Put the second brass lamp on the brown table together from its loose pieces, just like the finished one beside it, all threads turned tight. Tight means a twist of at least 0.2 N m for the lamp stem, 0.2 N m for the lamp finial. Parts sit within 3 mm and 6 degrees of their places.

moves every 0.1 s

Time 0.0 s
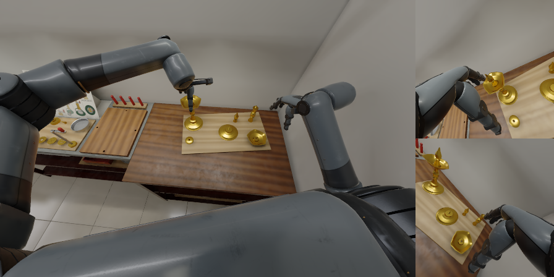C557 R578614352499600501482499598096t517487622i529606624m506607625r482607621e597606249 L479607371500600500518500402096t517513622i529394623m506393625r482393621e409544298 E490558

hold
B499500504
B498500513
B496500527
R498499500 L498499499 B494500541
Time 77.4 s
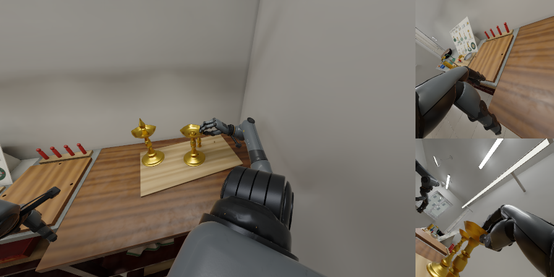C537 R493602399406535497466406492000t517542622i525559625m506557625r486543556e552608319 L375614292500600500590500457096t517513622i529394623m506393625r482393621e395551193 E435538

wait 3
R500498498
hold
hold
R501500499500500500500t504523490i498480491m500481489
Rt502511496i499490496m500491495
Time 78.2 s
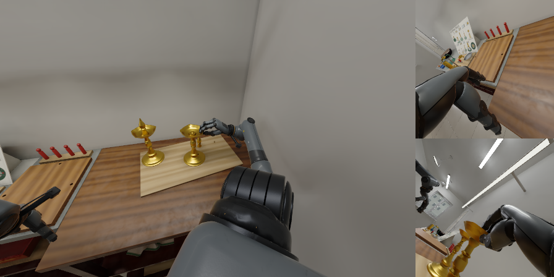C537 R493602399406535497465407492000t517542622i525559625m506557625r486543556e552608319 L375614292500600500590500457096t517513622i529394623m506393625r482393621e395551193 E435538

Rt500499500i500501500m500501500
hold
R500499500t500498500i500501500m500501500
Rt500498500i500501499m500501499
R500500500t500496500i500503499m500503499
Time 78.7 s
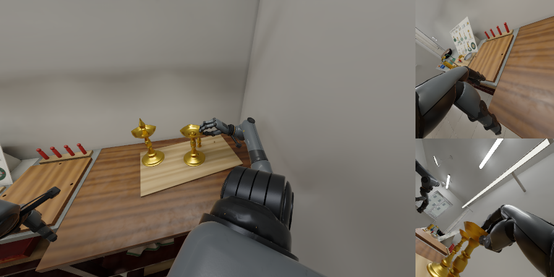C537 R493602399406535497466407492005t517539622i525562625m506560626r486543556e552608319 L375614292500600500590500457096t517513622i529394623m506393625r482393621e394551193 E435538

Rt500492501i501505500m500506499r500498504
Rt500491501m500504499r500497506
Rt500494501i500501500r500498507
Ri500498500r500499506
Rr500500504
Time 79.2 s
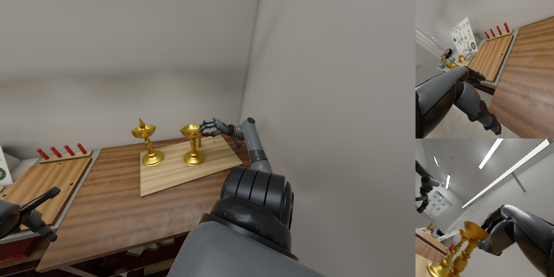C537 R493602399406535497466406492018t516530623i525565625m506565624r487540564e552608319 L375614292500600500590500457096t517513622i529394623m506393625r482393621e395551193 E435538

R501499500
R505496500r500500501
R511491500r500500501
R520483501
R529475501t500498500i500502500m500501500e517488502
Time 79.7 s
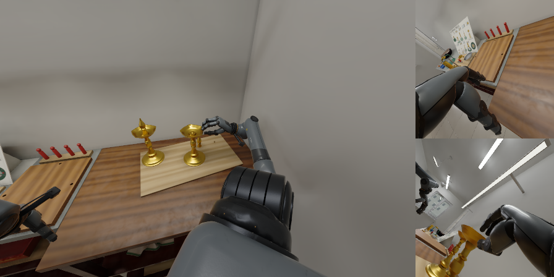C537 R498598399406535497465407492018t516530623i525564625m506565624r487540567e554606319 L375614292500600500590500457096t517513622i529394623m506393625r482393621e395551193 E435538

R517470497500502490500t500493500i501507500m500507500
R493470492499504478500t500489500i501511500m500510500
R466477486498506469500
R446488484498507465500
R442495493498508463500e523449518
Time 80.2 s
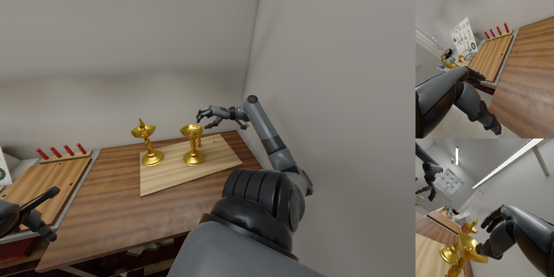C537 R490587395429570502430429498039t516519623i526575625m506574624r487540567e569593318 L375614292500600500590500457096t517513622i529394623m506393625r482393621e394551193 E435538

R451498509498509462500e510433536
R473499531497508465500e491432545
R496499550496507470500e474437546
R510505559496507475500e465448538
R513512559497507478500e457452533
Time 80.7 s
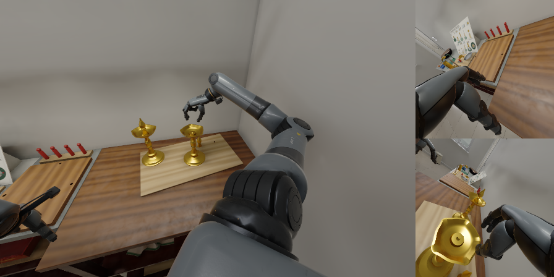C537 R481589413482598501402482512040t516519623i526575625m506575624r487540567e563560339 L375614292500600500590500457096t517513622i529394623m506393625r482393621e395551193 E435538

R512526545499506483500
R509542528500506489500
R505550513501505495500
R503550505501503499500e499515501
R502544501501502500500
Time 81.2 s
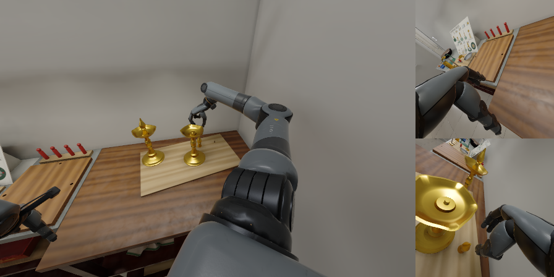C537 R486610426500600499402500521040t516519623i526575625m506575624r487540567e552555346 L375614292500600500590500457096t517513622i529394623m506393625r482393621e395551193 E435538

R501536500
R500527499
R500519500500501500500
R500510500
R500504500
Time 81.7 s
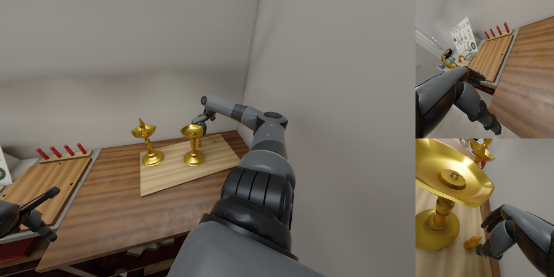C537 R486624426500600499403500523040t516519623i526575625m506575624r487540567e551562346 L375614292500600500590500457096t517513622i529394623m506393625r482393621e395551193 E435538

hold
hold
hold
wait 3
R500499501
hold
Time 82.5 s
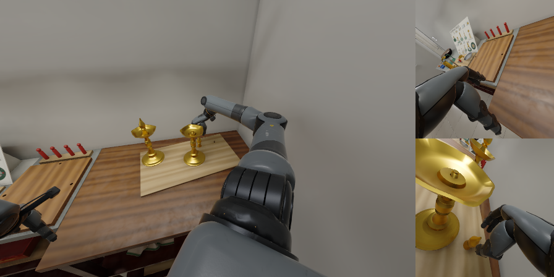C537 R486624426500600499403500523040t516519623i526575625m506575624r487540567e551562346 L375614292500600500590500457096t517513622i529394623m506393625r482393621e395551193 E435538

R500500500
hold
R500501499
R500506500
R500512500
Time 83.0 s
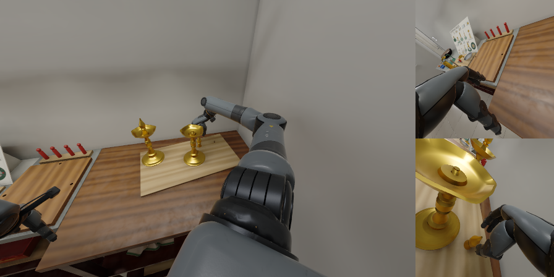C537 R486625426500600499403500523040t516519623i526575625m506575624r487540567e550563346 L375614292500600500590500457096t517513622i529394623m506393625r482393621e395551193 E435538

R500517500
R500521500
R500521500501500501500
R500519499t500504500i500495500m500497500
R500514499t500510500i499490500m500491500
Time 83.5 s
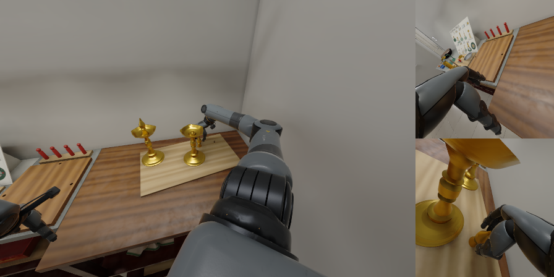C537 R486636426499600500403499523036t516520623i526573625m506573624r487540567e549569346 L375614292500600500590500457096t517513622i529394623m506393625r482393621e395551193 E435538

R500509499t500512500i499488500m500489500
R500504500t501505499i500497499m500498499e498498502
Rt502516495i499493497m500494497r500500497e499497501
R500501500t504529489i499487495m500489495
Rt504533486i499482494m500485494r500500497
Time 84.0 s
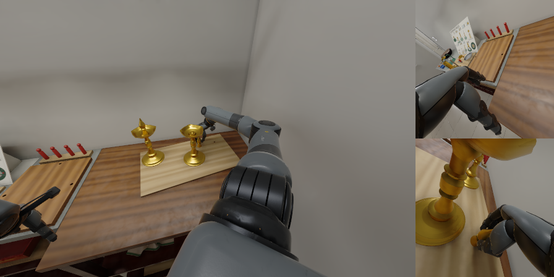C537 R486638426499600500403499523021t517529622i525567624m506567623r487540564e548569346 L375614292500600500590500457096t517513622i529394623m506393625r482393621e394551193 E435538

R500497500t504532487r500500497
R500488500500498500500t504532487i498481494m500484494r500500497
R499475501500496500500r500500497
R500461500500494500500r500500497
R500451499500492500500
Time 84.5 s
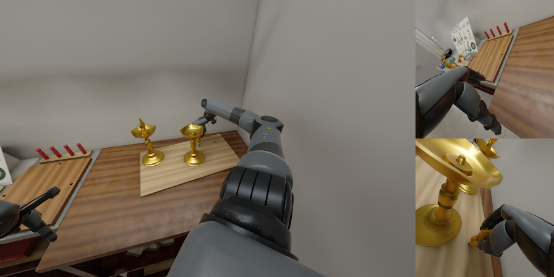C537 R486626426500600500401499516021t516529623i525566624m506566624r487540560e549565346 L375614292500600500590500457096t517513622i529394623m506393625r482393621e395551193 E435538

R500442499500490500500r500501497e496475505
R500437500500490500500e494472505
R500435500500490500500
R499435499499489500500i499482494r500501499
R499435496499487500500
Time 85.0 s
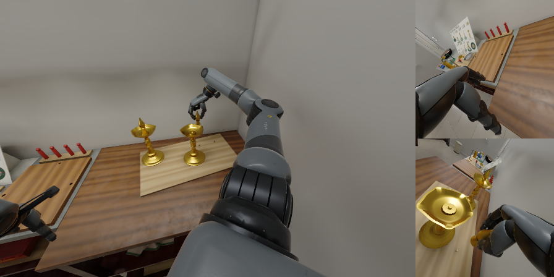C537 R486592426499600500400499496021t516529623i525566624m506566624r487542557e545552349 L375614292500600500590500457096t517513622i529394623m506393625r482393621e395551193 E435538

R498443488500484500500
R494463470500476500500e498485499
R492484454500470500500
R491497450499470500500
R492504455499474500500
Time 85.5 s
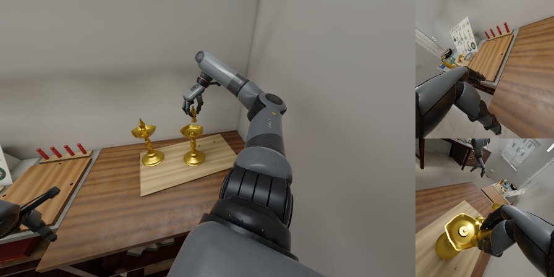C537 R482580408499600500413500451021t516529623i525566624m506566624r486542557e545548349 L375614292500600500590500457096t517513622i529394623m506393625r482393621e394551193 E435538

R493508466499478500500
R496511476499483500500
R497512488499490501500e500504501
R499511495499495501500e500501500
R501505498
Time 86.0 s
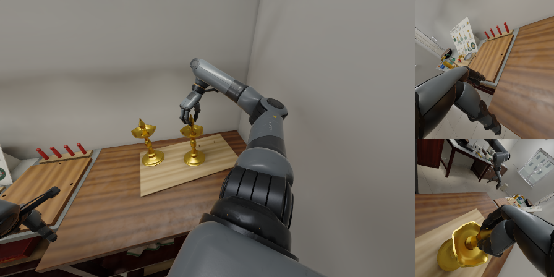C537 R480586399499600500426499433021t516529623i525566624m506566624r486542557e547551348 L375614292500600500590500457096t517513622i529394623m506393625r482393621e395551193 E435538

R501501499
hold
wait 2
R500501499
R501502498501500499500
R501503498
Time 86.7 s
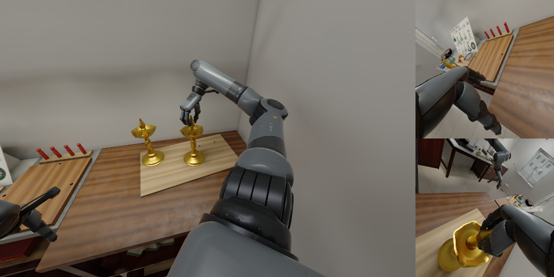C537 R480587399499600500426499433021t516529623i525566624m506566624r486542557e548552348 L375614292500600500590500457096t517513622i529394623m506393625r482393621e395551193 E435538

R500503499
R500504499
R500504499
R500503499
R500502499
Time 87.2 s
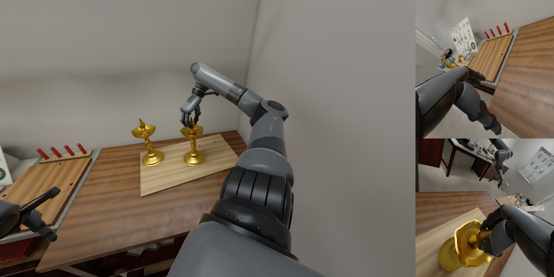C537 R480590399500600500425500433021t516529623i525566624m506566624r486542557e548553348 L375614292500600500590500457096t517513622i529394623m506393625r482393621e395551193 E435538

R500498499
hold
hold
hold
hold
hold
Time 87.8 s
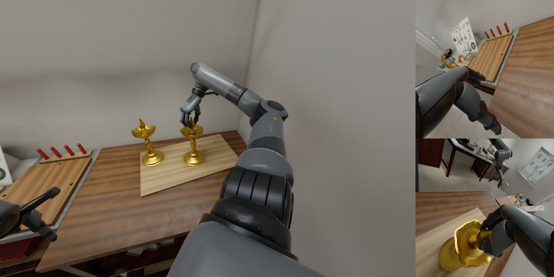C537 R480589399500600500425500433021t516529623i525566624m506566624r486542557e548553348 L375614292500600500590500457096t517513622i529394623m506393625r482393621e395551193 E435538

R501499499500502500500t506532487i499483494m500485494r500501500
R500500498500515500500
R500500498500530500500
R500500498500542500500
R500500498500550500500
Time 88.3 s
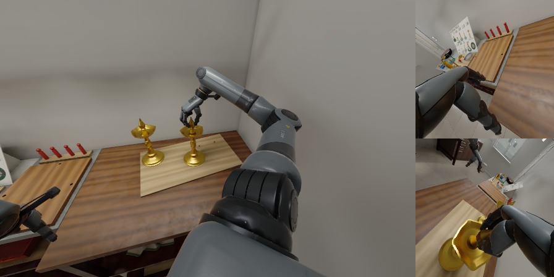C537 R480589398500600500403500476021t516529623i525566624m506566624r486543557e557558343 L375614292500600500590500457096t517513622i529394623m506393625r482393621e394551193 E435538

R500500498501552500500
R500500499501553500500e531504476
R500500499500553500500
R500500499500552500500
R499500500500553500500t505531488m500486494e504503496
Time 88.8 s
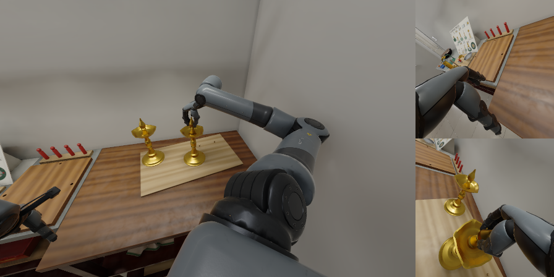C537 R480589398500600500426500567021t516529623i525566624m506566624r486543557e571560332 L375614292500600500590500457096t517513622i529394623m506393625r482393621e395551193 E435538

R499500500501553500500
R500500500501552500500
R500500500501552500500
R500499501500552500500
R500497501500551500500e468465521
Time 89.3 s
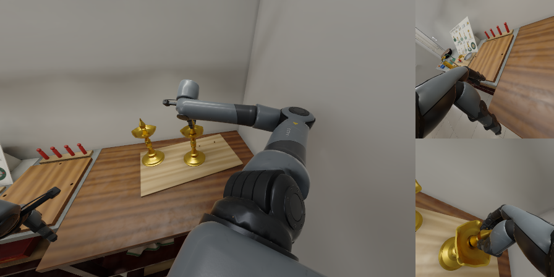C537 R479590399499600500514500599021t517528623i525566624m506566624r486543557e564554339 L375615292500600500590500457096t517513622i529394623m506393625r482393621e395551193 E435538

R501496501501546499500
R501495501501538499500t504531488i499484495e469464512
R501495501501522500500
R501495500501508500500
Rt505530488i499485495m500487495
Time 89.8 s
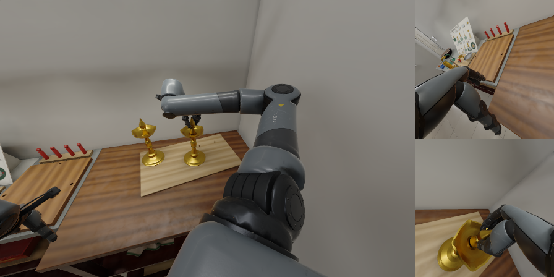C537 R480589399501600501557499582021t516528623i525565625m506566624r486543557e551540344 L375615292500600500590500457096t517513622i529394623m506393625r482393621e395551193 E435538

hold
R501498499500500500500t505529489m500488495
hold
hold
hold
R501498499500500500500
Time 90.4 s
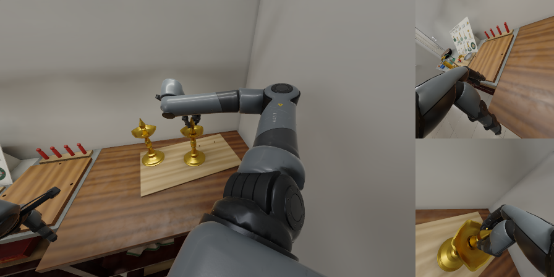C537 R480590399501600501558499582021t517528623i525566625m506565624r486543557e551539345 L375615292500600500590500457096t517513622i529394623m506393625r482393621e395551193 E435538

hold
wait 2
Rt503528490i499486495
R501498500500498501500t501514496i499493498m500494498
R501496501500496501500t500499500i500501500m500500501
R501496500500495501500m500501500
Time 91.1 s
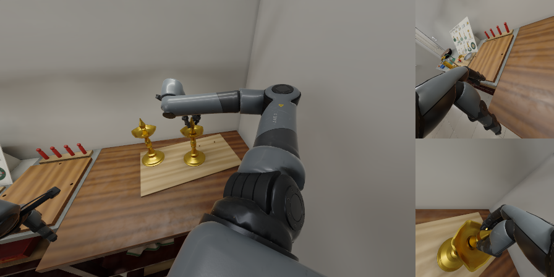C537 R480589399501600501555499583024t517525624i525566625m506566625r486543557e551540345 L375615292500600500590500457096t517513622i529394623m506393625r482393621e395551193 E435538

R501497500500494501500t500499500i500502500m500502500
R501499500499490500500t500499499i500502500m500503499
R500500500500485500500t500498500i500503500m500504500
R500501499500476501500t500494500i501505500m500506500r500498504
R501501499499466501500r500499505
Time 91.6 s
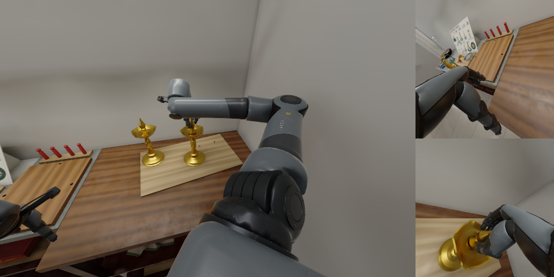C537 R479589399500600501527500596034t517521623i526571625m506572624r487542559e558547343 L375615292500600500590500457096t517513622i529394623m506393625r482393621e395551193 E435538

R501501499500458500500t500497500i500503500r500499505e531527483
R501501499500453500500r500499505
R501500499500450500500r500499505
R500500499500450501500t499501500r500499504e517521484
R500500500500450501500
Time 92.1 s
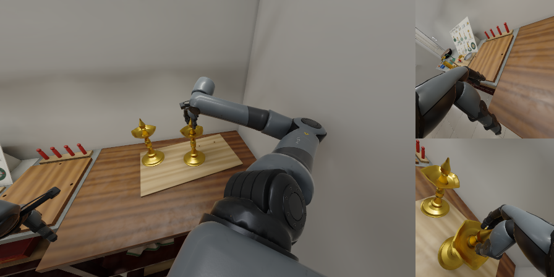C537 R480589398500600501441499581037t517520623i526573625m506574624r487540566e570560333 L375615292500600500590500457096t517513622i529394623m506393625r482393621e394551193 E435538

R501501500499450501500
R500500500499451501500
R500500500499451500500
R499500500499450500500
R499500500499450500500t500502500i500497500m500498500
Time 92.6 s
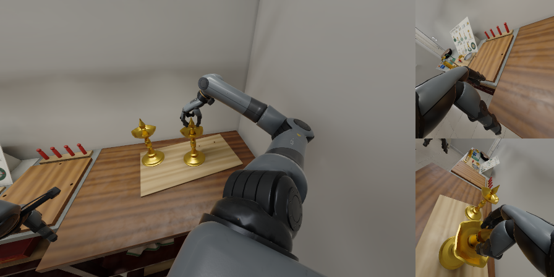C537 R480590399500600501400500502037t516520623i526573625m506574624r487540567e565563337 L375615292500600500590500457096t517513622i529394623m506393625r482393621e394551193 E435538

R499499500499449500500t500505500i500495500m500495500e467482524
R500499500499450500500
R500499500500455500500t500504500i500495500m500495500
R500498500500463500500t500504500i500496500m500495500
R501498500500478500500e480487509
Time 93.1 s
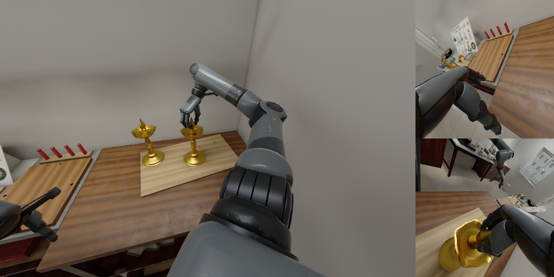C537 R480590399500600500429500429025t517525624i525567625m506567625r487540567e547554348 L375615292500600500590500457096t517513622i529394623m506393625r482393621e395551193 E435538

Rt501506499i500497499m500498499
Rt502518495i499490497m500493497r500500498
Rt503528489i499485495m500488494r500500497
R501499500500503500500t502524492i499488496m500489495
R500499499500516500500i499487496m500488496r500500497
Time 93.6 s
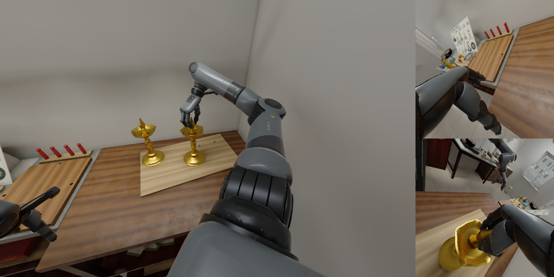C537 R480590399500600500428500431021t516528623i525566624m506566624r487540564e546552348 L375614292500600500590500457096t517513622i529394623m506393625r482393621e395551193 E435538

R500499498500530500500t503521494r500500497
R500500498500542500500t503520494i499488497m500490496
R500499499500550500500t503518495i499490498m500491497r500500497
R500499500500554500500t503515496i499492498m500492497
R500499500500555500500t503513497i499492498m500493498r500501497e533507475
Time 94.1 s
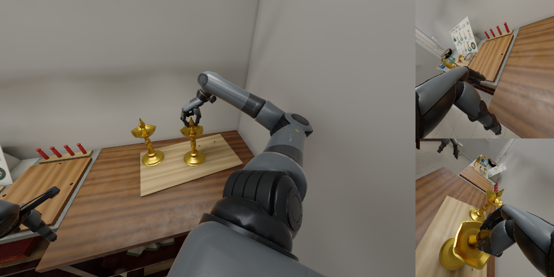C537 R480590399500600500400500510022t516527623i525566625m506566624r487541559e564559339 L375614292500600500590500457096t517513622i529394623m506393625r482393621e395551193 E435538

R500500499501554500500t502511497i499493498m500494498
R500500499501554500500t501510497i500494498m500495498r500501498e515507486
R500500499501554501500t501509498r500501499
R499500500501554501500t501509498m500494498r500501499
R500499500500554500500t502514497i499491498m500492498r500501499
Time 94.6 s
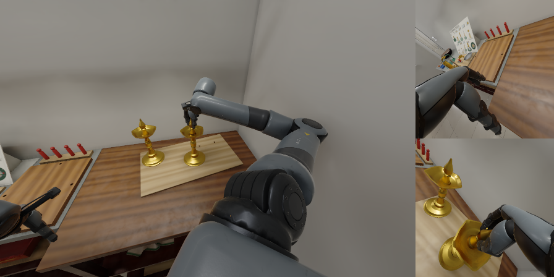C537 R479590398499600500455500589023t516527623i525566624m506566624r486542557e571560333 L375615292500600500590500457096t517513622i529394623m506393625r482393621e395551193 E435538

R500499500500554500500t502516496m500492497e482477517
R500500500500554499500i499490498m500491497
R500500500500553499500t501512497i499493498m500494498
R500499501501547499500t500504499i500498499m500498499
R501499500501535500500t500499500i500501500m500501500
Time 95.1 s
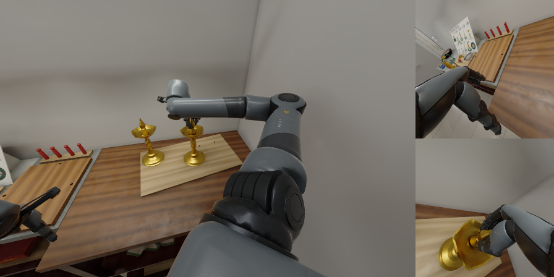C537 R479590399500600500545500589024t516526623i525566625m506566625r486543556e556545343 L375615292500600500590500457096t517513622i529394623m506393625r482393621e395551193 E435538

R501499500500507500500t500499500i500502500m500502500
R501499499500477500500t501499500i500502500m500502500e519516492
R501500499500458500500t501498500i500503500m500502500
R502500499500449500500t500495500i501506500m500506500r500499502e535532480
R501500499500447501500t500495500m500505500r500499505
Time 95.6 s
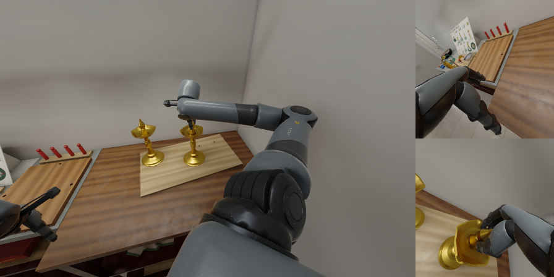C537 R479590398500600500490500599033t517522624i526572625m506572625r487542557e564553339 L375614292500600500590500457096t517513622i529394623m506393625r482393621e394551193 E435538

R500499499500446501500i500503500r500497506
R500499500500446501500r500498506e514519486
R500500500500446501500r500499505
R501500500500446501500r500500504
R500499501500446501500
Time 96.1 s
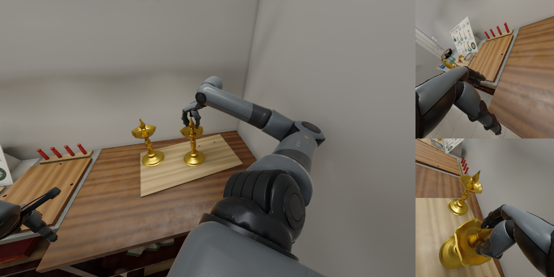C537 R480590398500600500411500545037t517520623i526574625m506574625r487540566e570563333 L375615292500600500590500457096t517513622i529394623m506393625r482393621e394551193 E435538

R500499501500446501500
R499499500499445501500t500503500i500497500m500497500
R499499500499446501500t500505500i499495500m500495500
R499499500499447500500i499495500m500495500e463476525
R500498500500453500500t500504500i499494500m500495500
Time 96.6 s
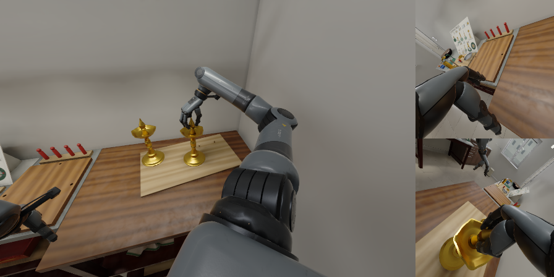C537 R480590399500600500414500449028t517524623i525569625m506569625r487540566e555557344 L375614292500600500590500457096t517513622i529394623m506393625r482393621e394551193 E435538

R501497501500462500500t500504500m500496500
R501497500499478500500t500501500i500499500m500499500
R501498500t501510497i500494498m500495497r500500499
R501500500500499500500t502521493i499488496m500490495r500500497
R501499500t502524492i499487496m500488495
